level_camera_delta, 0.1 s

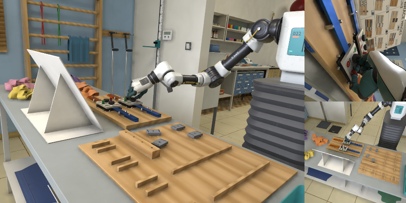R -82 271 1113, -43 79 44, -74 -3 -68, 1, tips 17 34 106, 19 58 107, 6 44 69, -10 40 61, -21 39 56. Base. Camera 315, 2 24 97, 100 -7 0

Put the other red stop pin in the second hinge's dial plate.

R500498500500500500499t500501500i500498499m500500499r500501498l500501498 B500500500
